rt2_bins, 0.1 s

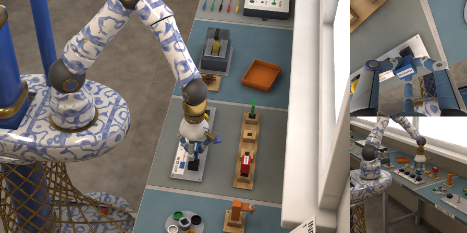R 461 -56 85, 0 2 -100, -87 -48 -1, 25, tips 0 -23 144, 16 9 143, -18 10 144. Base. Camera 627 -1306 1404, -13 72 -68, 98 18 0

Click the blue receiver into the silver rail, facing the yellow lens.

0 127 128 124 128 128 128 238 127 129 127 128 128 128 128 128 128 128 128 128
